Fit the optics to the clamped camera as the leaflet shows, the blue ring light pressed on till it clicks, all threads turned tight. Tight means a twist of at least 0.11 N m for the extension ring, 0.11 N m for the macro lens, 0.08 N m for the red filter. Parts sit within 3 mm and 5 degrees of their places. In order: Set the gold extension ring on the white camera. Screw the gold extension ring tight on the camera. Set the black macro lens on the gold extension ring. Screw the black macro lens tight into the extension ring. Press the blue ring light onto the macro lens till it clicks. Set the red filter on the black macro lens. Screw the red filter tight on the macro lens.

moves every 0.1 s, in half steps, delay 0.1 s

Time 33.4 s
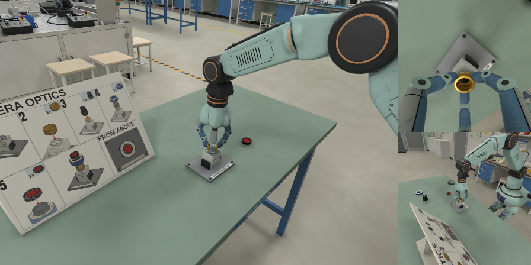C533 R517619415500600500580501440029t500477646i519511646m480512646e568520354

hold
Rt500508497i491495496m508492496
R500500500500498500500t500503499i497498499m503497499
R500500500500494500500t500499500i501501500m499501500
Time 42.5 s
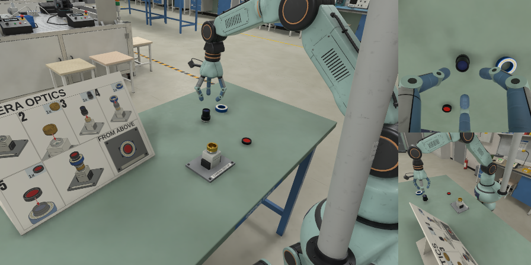C533 R516611490500600500583500556057t500464647i532519646m468519647e567518425

R497528501500470500500
R497530501500466500500
R497524501500472500500
R497514501500482500500
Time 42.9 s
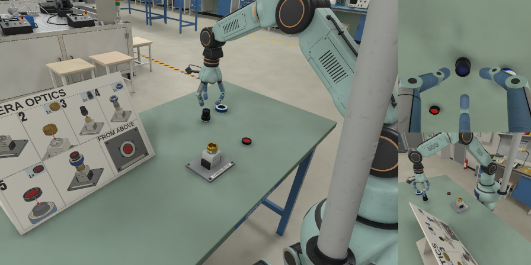C533 R516616490500600499568500573057t500464647i532519646m468519647e566521426

R497508501500490500500
hold
R500500500
hold
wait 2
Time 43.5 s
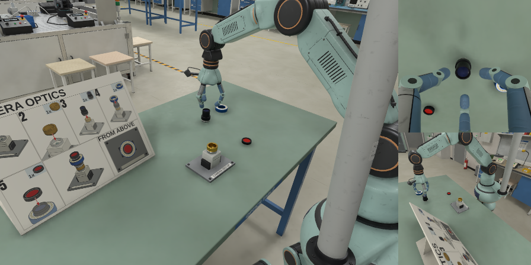C533 R516617490500600499565500576057t500464647i532519646m468519647e565521427

R500512500
R498526499
R497542498
R497552498
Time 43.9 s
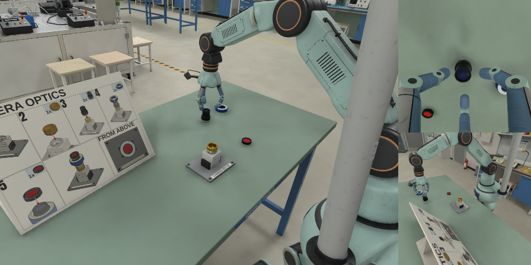C533 R515622490500600499565500576057t500464647i532519646m468519647e564523428

R497554498
R499546497
R501534498
R500520500
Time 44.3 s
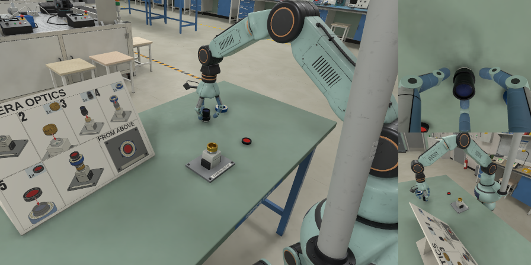C533 R515633489500600499565500576057t500464647i532519646m468519647e562527430

R500510500
hold
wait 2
Rt500506500i496498500m504497500
hold
